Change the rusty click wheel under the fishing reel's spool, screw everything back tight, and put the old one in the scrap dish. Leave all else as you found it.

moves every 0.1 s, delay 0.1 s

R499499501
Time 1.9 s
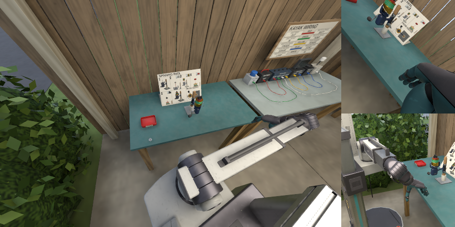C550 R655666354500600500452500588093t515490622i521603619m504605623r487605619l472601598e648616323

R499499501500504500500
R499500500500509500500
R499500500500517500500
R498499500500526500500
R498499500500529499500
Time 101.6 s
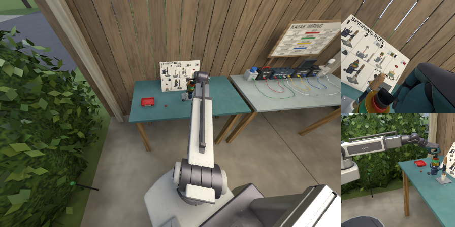C551 R549642453504594533513467594000t522545580i517554620m506536587r492532578l480532571e542606385

R489500493
R485501498i500497499
R483501502i500496499
R483500507i500497499
R484500512i500497499
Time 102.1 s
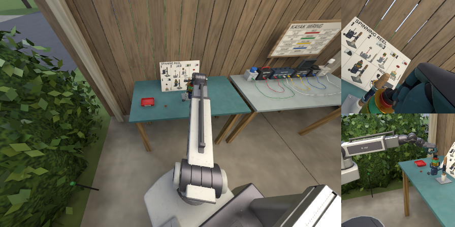C551 R544642449504594533513467594000t522545580i517551620m506536587r492532578l480532571e538606382

R490501515
R497501515
R503500513
R508500510i499504501
R513500505
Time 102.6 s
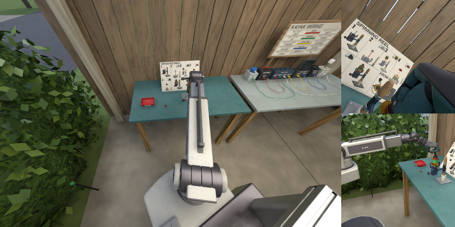C551 R541642456504595532513467594000t522545580i518546618m506536587r492532578l480532571e535606389

R516501500
R516501495
R514500491i499502501
R510500488i499501501
R504500487
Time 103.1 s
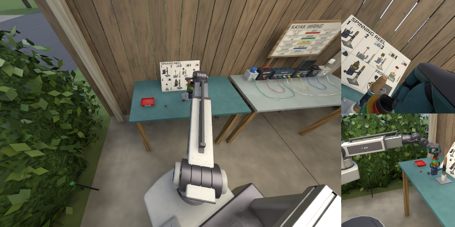C551 R548642455504594533513467594000t522545580i517552620m506536587r492532578l480532571e541606387

R497500488i500500499
R492500490i500498499
R487500495i500497499
R484500500
R482500505i501495498
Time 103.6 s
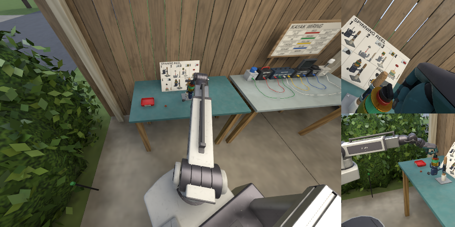C551 R547642449504594533513467594000t522545580i517555621m506536587r492532578l480532571e540606382

R483501510i501496499
R487501514i500497499
R493501516
R500500514i500499499
R506500511
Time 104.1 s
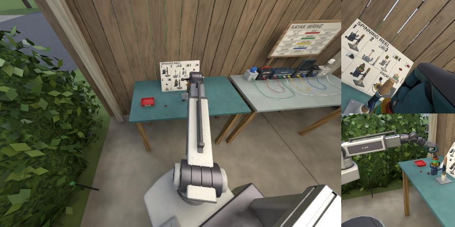C551 R540642454504595532513467594000t522545580i519544617m506536587r492532578l480532571e535606387

R511500507
R515500502
R517500497i500501501
R517501492
R514501488i500498499
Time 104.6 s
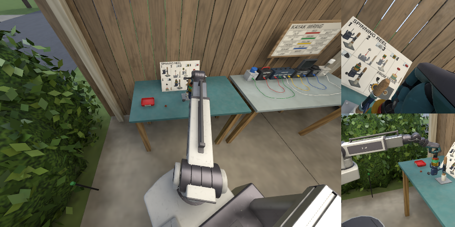C551 R546642456504594533513467594000t522545580i518547618m506536587r492532578l480532571e540606389

R507500486i501495498
R500500487i501494498
R494500489i501495498
R489500493i501494497
R485500499i500497498
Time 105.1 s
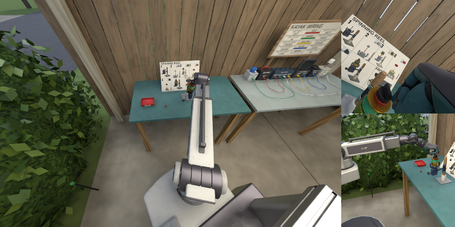C551 R548643450504594533513467594000t522545580i518547618m506536587r492532578l480532571e541606383

R487500502i500497498
R493500502i499501500
R498497502499499500500
R499490502499498500500
R500487503496493499500
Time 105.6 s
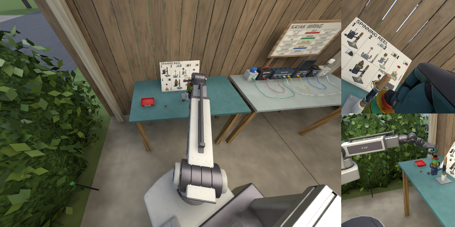C551 R544642450504595532512468594000t522545580i519543616m506536587r492532578l480532571e538606383

R501490505492484498500i499503502
R501492508488476497500i499505503
R500493509486470497500i499505502
R500493509486470497500
R500494508487473497500
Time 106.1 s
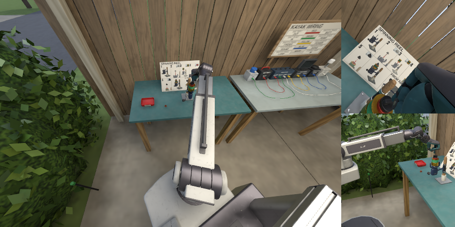C551 R544637452500599517479484596000t522545580i518549619m506536587r492532578l480532571e548596394

R499496506490479498500
R499497504493485499500
R499498503495491499500
hold
hold
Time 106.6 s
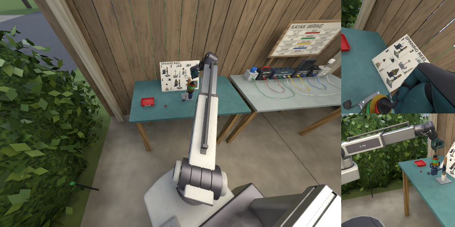C551 R544634454500600500447500585000t522545580i518550619m506536587r492532578l480532571e555589409

hold
Rt499500502i500503501m500501501
Rt498498513i499516504m499506511
Rt496480535i500533504m499522527
Rt495458538i502545499m499552534l501500500
Rt495448526i504537496m501559524
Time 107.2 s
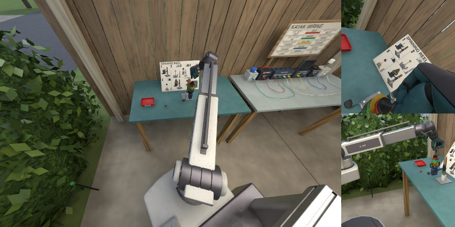C551 R544634454500600500446500584000t520542596i517566623m505543600r492532578l480532571e555589409

Rt498466510i506522496m501545509l502500500
Rt499481501m501523500l501500500
hold
hold
R500507500t500503499i500497501m500497499
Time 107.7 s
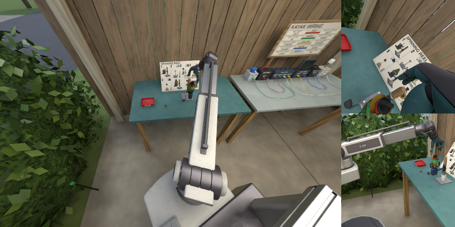C551 R544634454500600500446500584093t515491623i523603619m506604623r492532578l481532571e555589409

R500513500t500507500i500493502m500493500
R499518500t500510500i500491503m500490500
R499521500t500510500i500491502m500489500
R499518501t500510500i500492502m500489500
R500512501t500511500i500491501m501489500
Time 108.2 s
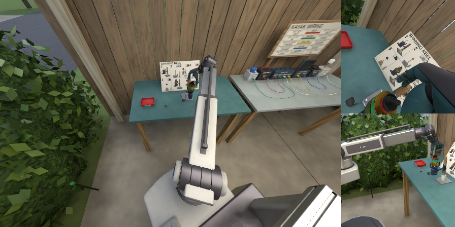C551 R544642454500600500446500584080t515500622i523594622m506595623r492532578l481532571e555595409

Rt499510500i500491501m501489500
R499502500t499508500i500491500m500494500
Rt500506500i500495500m500495500
Rt500505500i500496500m500496500
Rt500499500r500500499
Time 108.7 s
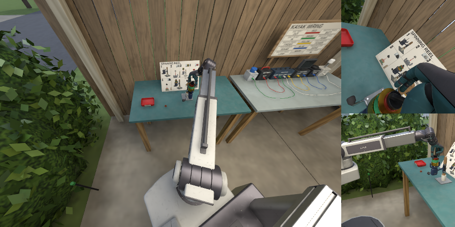C551 R544645454500600500446500584052t515514622i523581623m506581623r492532578l481532571e555598409

Rt501513497i500489499m500489498r500499496l501500497
Rt500498500i500498500m500497500r500499500l501500500
Rt499500500i500497500m500496500r500500501
Rt499500501i500496501m500496501
Rt500507500i500491500m500492500
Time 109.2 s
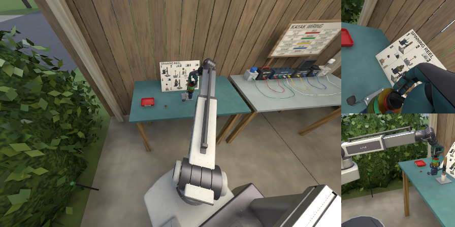C551 R544645454500600500446500584042t515518622i523575623m507574623r492531578l482532570e555598409

Rt500510500i500491500m500490500
Rt500511500i500492499m499500500
Rt500508499i500495499m500497499
R500500500t502518493i499488497m499489495r500499497l501500498
Rt504528487i497481495m499482492r500499496l502499496
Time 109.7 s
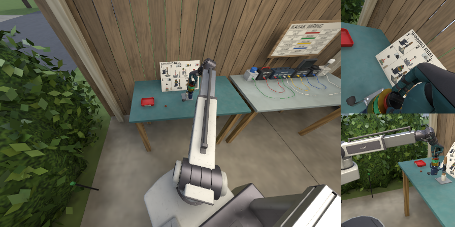C551 R544645454500600500446500584027t515526623i524568623m506569623r492531578l482532571e555598409

Ri497482495m499482493r500499496
Rt503528488i497481495m500482493r500499496l502499496
Rt503532486i497479495m500481493r500499496l501499496
R500499500500511500500t504535483i497477493m499479491r500499496l501499496
R500500500500530500500t504539480i496475492m498477490r500499496l501499496
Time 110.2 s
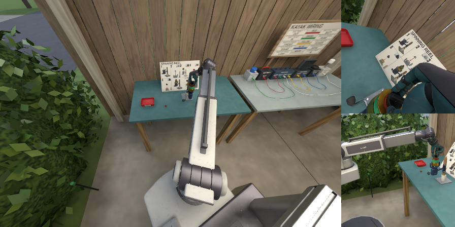C551 R544645454500600500448500585024t516527622i524565623m507566623r492530573l483530564e555598409

R500500500500543500500i496477492r500499496l501500497
R500500500500547500500r500499496l501500498
R500500500500547500500t504537481i498476492m505481491r500499496l501501498
R500500500500547499500t503536482m506483492r500499496
R500500500500547499500t503535483m504483492r500500496l500501499
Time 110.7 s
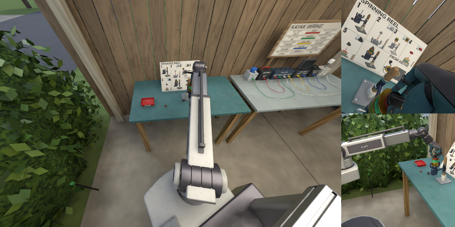C551 R544645454499600500525501597022t515528621i525565623m503564623r492528568l484530559e540598402

R499500500500547499500t504534483i494478493m501482491l500501499
R500500500500548499500t507532485i494480494m500481492l500501499
R501500500499548499500t510529487i494481494m500483492r499500497
R501500499499544500500t513527489i495482495
R499499500499536500500t515525490i496483495m499484494
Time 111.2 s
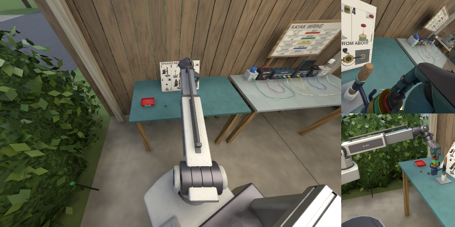C551 R544645454500600501590500543021t506529620i525564623m507566623r492528565l483531557e521598411

R499499500499524500500m499486494
R498499500499511500500t518524491i496484496
Rt521523491i496485496m498486494
Rt523523491
Rt523522492i496486496
Rt512511498i498493499m499493498r500500499
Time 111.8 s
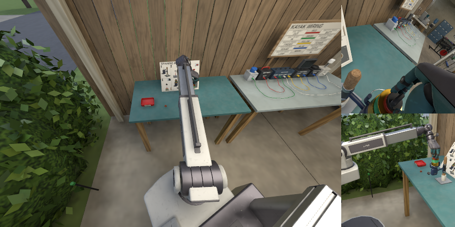C551 R544645454500600500599500516021t504529620i525563623m508566623r492528564l483531557e517598421

Rt499500500i500499500m501500500r501500500
R498498500i500501500m500501500r499500500
Rt501500500r499500500
R499494499t501499499i499501500m499500499
R499485499t501499500m500500499
R499480500t501495500i499505500m500504499l500500501
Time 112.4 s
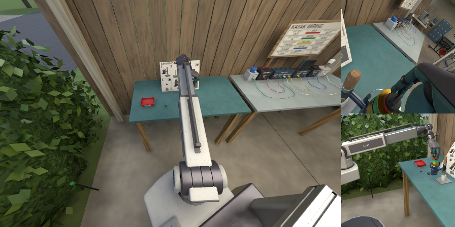C551 R544643454500600500599500515026t503527620i526566623m508569623r492528565l483531557e517597421

R499482501t506493501i499509499m500508499r500500504l499501504
R499487501t509492502i499510500m499510500r500502509l500500508
Rt509493501i499508499m499508500l500501510
Rt506496501m499503501r500501505l500500506
Rm499500500r500501503
